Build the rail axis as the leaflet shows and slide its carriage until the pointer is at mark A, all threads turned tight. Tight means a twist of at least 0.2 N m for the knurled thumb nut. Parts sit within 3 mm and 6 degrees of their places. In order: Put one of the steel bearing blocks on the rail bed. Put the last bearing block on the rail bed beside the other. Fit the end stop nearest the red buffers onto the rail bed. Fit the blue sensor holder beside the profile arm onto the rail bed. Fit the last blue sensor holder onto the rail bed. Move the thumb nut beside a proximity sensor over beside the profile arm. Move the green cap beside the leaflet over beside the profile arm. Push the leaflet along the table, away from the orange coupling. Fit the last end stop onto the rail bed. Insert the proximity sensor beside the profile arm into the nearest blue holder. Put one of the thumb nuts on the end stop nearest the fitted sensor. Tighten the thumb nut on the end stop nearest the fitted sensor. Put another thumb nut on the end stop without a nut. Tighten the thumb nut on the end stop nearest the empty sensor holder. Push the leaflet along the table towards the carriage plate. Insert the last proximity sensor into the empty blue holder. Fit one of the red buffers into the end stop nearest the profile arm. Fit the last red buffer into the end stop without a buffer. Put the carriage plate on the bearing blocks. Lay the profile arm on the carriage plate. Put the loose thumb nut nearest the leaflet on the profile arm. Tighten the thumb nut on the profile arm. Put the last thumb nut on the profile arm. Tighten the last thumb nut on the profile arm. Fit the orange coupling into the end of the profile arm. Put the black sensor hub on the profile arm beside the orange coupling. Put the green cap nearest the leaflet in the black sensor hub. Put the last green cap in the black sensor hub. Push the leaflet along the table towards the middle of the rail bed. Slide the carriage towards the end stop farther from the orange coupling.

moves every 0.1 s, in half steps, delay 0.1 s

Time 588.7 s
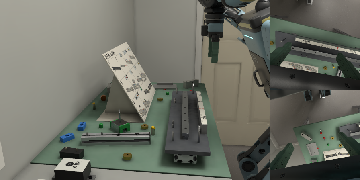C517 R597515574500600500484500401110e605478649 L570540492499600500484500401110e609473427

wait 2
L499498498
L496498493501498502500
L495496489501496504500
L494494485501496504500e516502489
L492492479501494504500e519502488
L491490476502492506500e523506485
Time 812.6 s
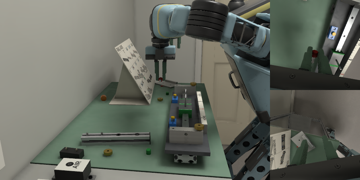C517 R557549646500600499595500530036e620519685 L522561499500600500599500483014e547503425

B491525500
B489528500
B488531500
B487534500
B487536500
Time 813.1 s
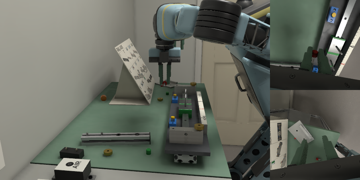C517 R560549631500600499595500530036e623519670 L525561484500600500599500483014e550503410

B487537501
B486537501
B486538500
B486538500
B486536500
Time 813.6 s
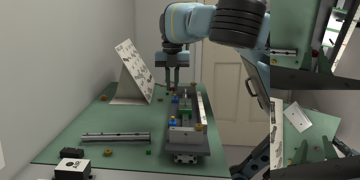C517 R564549610500600500595500530036e626519649 L529561463500600500599500484014e554503389

B487535500
B488533500
B489530500
B490527500
B491524500
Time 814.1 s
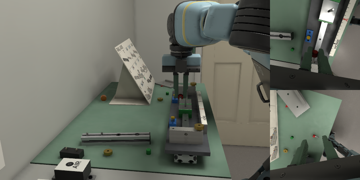C517 R568549590500600500595500530036e630519630 L533561443500600500599500484014e558503370

B492521500
B494517500
B496512500
L499500502 B497507500
hold
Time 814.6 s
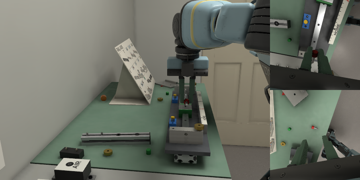C517 R570549579500600500595500530036e632519619 L535561432500600501599501484014e560503359

hold
hold
hold
hold
hold
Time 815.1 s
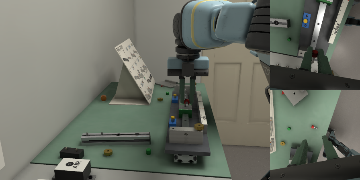C517 R570549579500600500595500530036e633519618 L535561432500600500599500484014e560503359

hold
hold
L500518500
L498536501
L498556501
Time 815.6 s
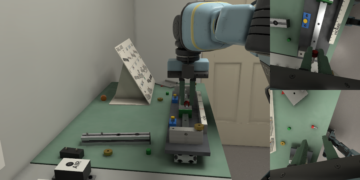C517 R570549579500600500595500530036e633519618 L536564432500600500599500484014e560504358

L498568501
L498562501
L498542501
L500520500
L500506500
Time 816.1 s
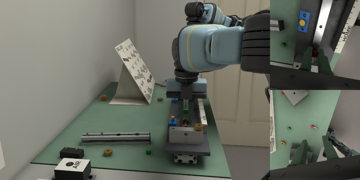C517 R570549579500600500595500530036e633519618 L535578432500600500599500483014e558511359

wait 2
L499502498
L499506498
L499508496
L499508496e503496495
L501506496
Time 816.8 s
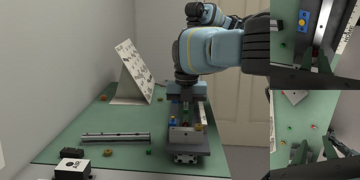C517 R570549579500600500595500530036e633519618 L535579431500600500599500483014e558512359

L500502494
L499500490
L497500488
L497500488
L499500488
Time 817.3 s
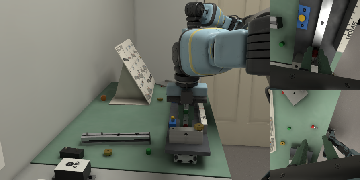C517 R570549579500600500595500530036e633519618 L535580429500600500599500483014e559511357

L499500488
L497500490
L497500490
L497500488
L497500488
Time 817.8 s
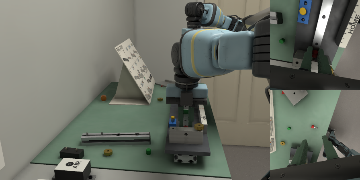C517 R570549579500600500595500530036e633519618 L534580426500600500599500483014e561512355

L497500488
L498500492
L499500496
hold
hold
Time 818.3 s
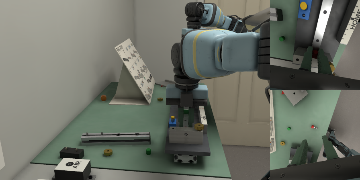C517 R570549579500600500595500530036e633519618 L534580424500600501599500483014e562513353

L499500498500500500500
hold
hold
hold
L499500498500500500512
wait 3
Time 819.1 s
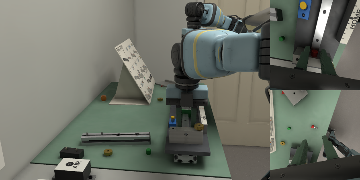C517 R570549579500600500595500530036e633519618 L534580424500600501599500483026e562513353

R498508499500494500496 L499492498
R496528495500476500500 L499470496
R494554493500454500500 L500440492499500502500
R491584490500428500500 L502408479
R490602486500412500500 L507398460
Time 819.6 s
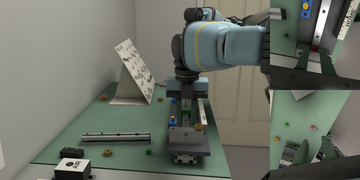C517 R569557578500600500585500552032e633520618 L534571423499600501599501483026e563511352

R489610484500408500500 L513420430e559484453
R488600487501414502500 L515440404
R491574490501434502500 L518454391499500498500
R496546493501458502500 L516466397
R497522497 L512476421
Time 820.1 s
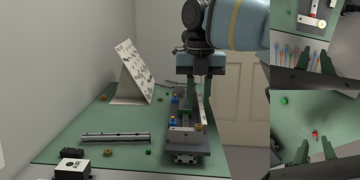C517 R566582575500600500529500596032e631527618 L538552401499600501599501483026e580510340

R498506501500496500500 L508486450
L504494478
hold
R500500500
hold
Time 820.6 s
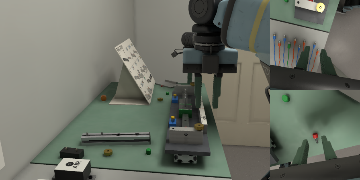C517 R566584575500600500524500597032e630527618 L539550392499600501599501483026e588514335

hold
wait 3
R502518499500496500500
R501538498
R501546498498498501500
R500544500498498501500
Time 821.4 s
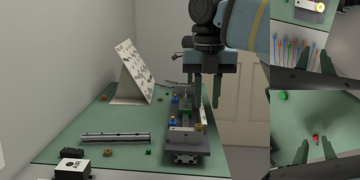C517 R566589574500600500523500597032e630528618 L539550392499600500599501483026e588514335

R501538502e496500499
R500528500e496500499
L500500500
R500504500
R500502500
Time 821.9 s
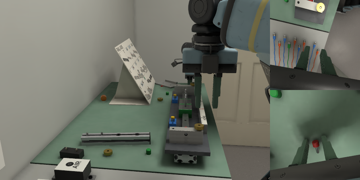C517 R566596575500600499522501598032e630530618 L539550392499600500599501483026e588514335

R500500500500500500468
hold
hold
hold
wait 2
R499478498500498500500
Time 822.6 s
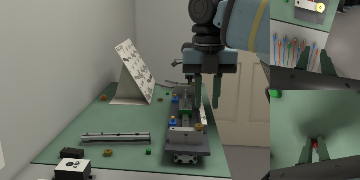C517 R566596575500600499522501598014e630530618 L539550392499600500599501483026e588514335

R498452492500494500500
R492428471500478500500
R485420448500458500500
R477428421502436499500
R471440400502418499500e400482473
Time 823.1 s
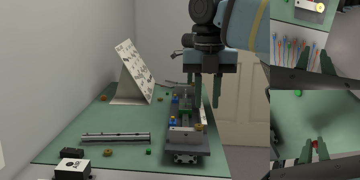C517 R564583569499600499505501600014e625527617 L539550392499600500599501483026e588514335

R468448393499410498500e391478461
R468448393499410498500e390480451
R468448391500410500500e394476444
R468450393500410500500
R470464396498414501500
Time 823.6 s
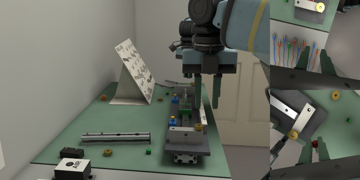C517 R556567540500600500431500572014e597522605 L539550392500600500599500483026e588514335

R473488408498424501500
R478528433498444501500
R486562458500464500500
R494570481500482500500
R498556494
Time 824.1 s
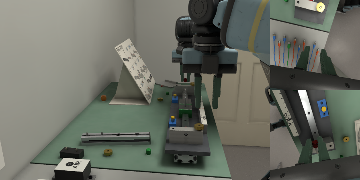C517 R550569519500600500402500519014e579523590 L539550392499600500599501483026e588514335

R500532500
hold
hold
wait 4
R501498502
hold
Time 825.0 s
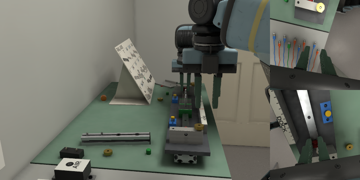C517 R550577518500600500401500517014e579527590 L539550392499600500599501483026e588514335

hold
hold
R500502500
R500506500
R501510502
R501510504
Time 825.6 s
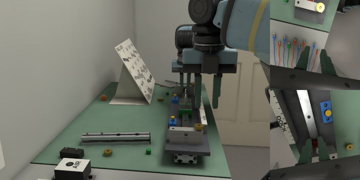C517 R550578519500600500401500517014e579528590 L539550392499600500599501483026e588514335

R502506506
R502502508e507494508
R503500510
R501500510
R501500510
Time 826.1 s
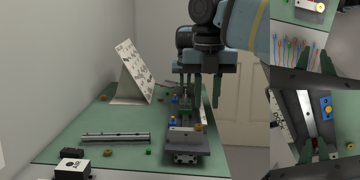C517 R550579521500600500401500517014e580527592 L539550392499600500599501483026e588514335

R501500510
R503500512
R503500512
R503500510
R501500510
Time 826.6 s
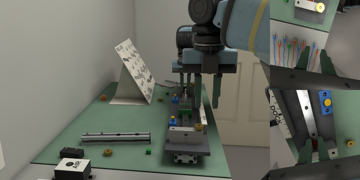C517 R551579523500600500401500517014e582528594 L539550392499600500599501483026e588514335

R501500510
R501500510
R502500508
hold
R501500504500500500500
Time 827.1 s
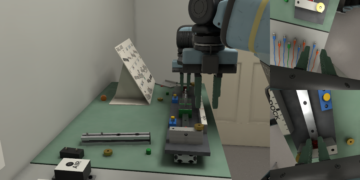C517 R551579525500600500401500517014e584528595 L539550392499600500599501483026e588514335

hold
hold
R500500500
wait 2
R501500502
R501500502500500500512
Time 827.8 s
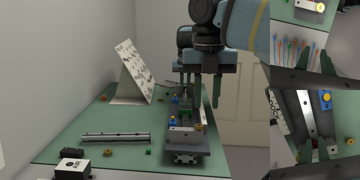C517 R551579525500600500401500517014e584528595 L539550392499600500599501483026e588514335

hold
hold
hold
R500492500
R501470502
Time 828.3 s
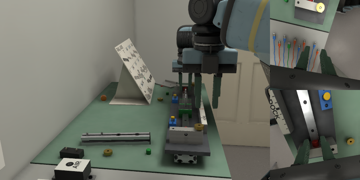C517 R551579526500600500401500517026e584528596 L539550392499600500599501483026e588514335

R500450508500502500500
R497446520500510500500
R495460541500522500503
R490488572500536500503
R485510598500550500500
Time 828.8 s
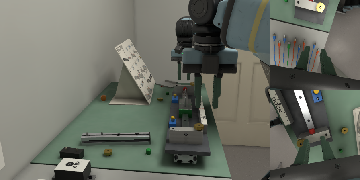C517 R551568532500600500404500528029e587523598 L539550392499600501599501483026e588514335

R484520615500558500500
R481522620500560500500e574504545
R482522622500562500500e564502533
R482522622502562499500e558504529
R484524622502562499500e550506523
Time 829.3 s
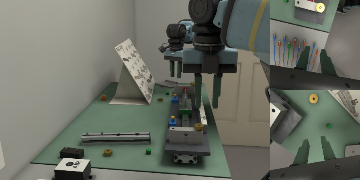C517 R546573564500600499433500574029e605525610 L539550392499600501599501483026e588514335

R482522622500562500500e542506517
R482520622501562502500
R481522620502560501500
R483524618502558499500
R484520607500554500500
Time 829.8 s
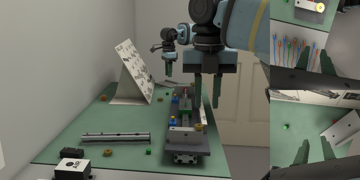C517 R541579597500600499485501599029e616526614 L539550392499600500599501483026e588514335

R488514581501542502500
R492510550502526501500
R495504520
R497500503500502500500
hold
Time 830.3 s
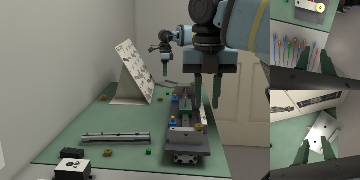C517 R538582612500600500512501599029e616528614 L539550392499600500599501483026e588514335

R500500500
hold
hold
R499500498
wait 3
R506500505500514500500
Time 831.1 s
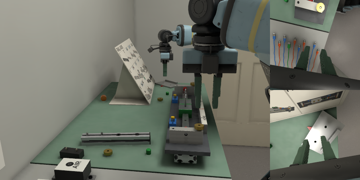C517 R538582612500600499512501599029e616528614 L539550392499600500599501483026e588514335

R514500511500530500500
R523500520500550500500
R529500527500564500500
R532500530502570499500e529492508
R531500526502568499500e527490507
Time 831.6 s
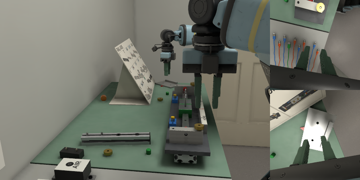C517 R543582616499600499545501589029e620528616 L539550392499600500599501483026e588514335

R525498520500554500500
R517502514500536500500
R509502508500518500500
R503500503500506500500
hold
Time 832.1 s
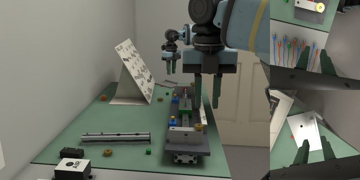C517 R548582621500600500578500563029e626527617 L539550392499600500599501483026e588513335

hold
R499518498
R499538498
R499548498
R500546500
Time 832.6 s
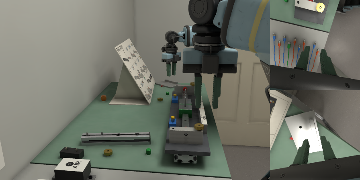C517 R548586621500600500578500562029e625528617 L539550392499600500599501483026e588513335

R500538500
R500528500
R500514500
R500504500
hold
